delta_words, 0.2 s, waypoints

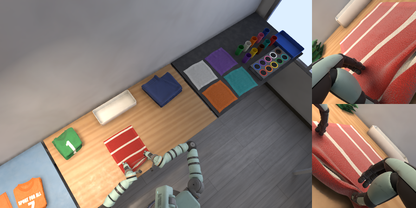R 24 1835 317, -14 99 3, -68 -12 72, 21, tips 13 23 104, 18 56 105, 3 56 105. L -125 1862 228, 6 100 2, 61 -2 -79, 76, tips 13 5 104, 18 -83 105, 3 -83 105. Base. Camera 2662, 5 92 39, 100 -5 0

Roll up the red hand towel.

R right 3 down 3 near 6 tipaway 2 tipleft 2 close 3t499500500i500499500m500499500 L down 2 away 1 tipaway 0 close 3t503497501i500500500m500500500 B500500500
